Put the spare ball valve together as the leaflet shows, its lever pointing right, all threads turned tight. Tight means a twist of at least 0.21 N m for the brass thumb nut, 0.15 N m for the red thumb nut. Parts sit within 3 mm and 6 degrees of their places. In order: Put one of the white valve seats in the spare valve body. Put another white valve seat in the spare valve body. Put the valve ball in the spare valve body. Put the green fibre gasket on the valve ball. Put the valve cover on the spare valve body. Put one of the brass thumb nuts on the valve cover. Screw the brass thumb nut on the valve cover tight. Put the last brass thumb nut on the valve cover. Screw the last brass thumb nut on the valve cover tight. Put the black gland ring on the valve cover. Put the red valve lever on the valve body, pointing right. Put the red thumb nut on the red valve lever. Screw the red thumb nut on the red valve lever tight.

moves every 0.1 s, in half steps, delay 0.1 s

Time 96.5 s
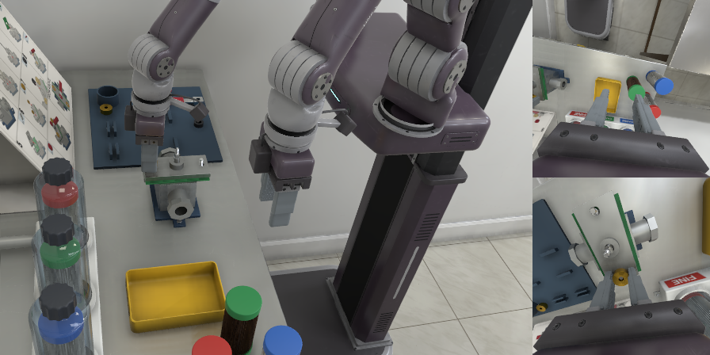C541 R471686466499600500477500403026e511586504 L525649402501600499526499403043e560542438

R508500504500612498500
R508500504500590498500
R506498504498564498500
R506498504498550498500
R506498504500548498500
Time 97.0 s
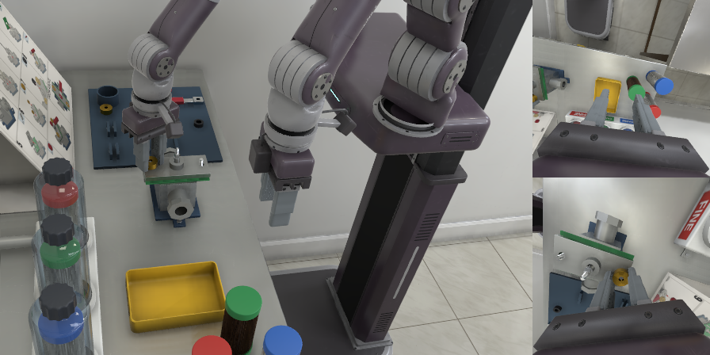C541 R471686466500600500420500440026e511586504 L525649402501600499526499403043e560542438

R506498502500546500500
R506498502500546500500
R506498502500546498500
R506498502500546498500
R506498502500546500500
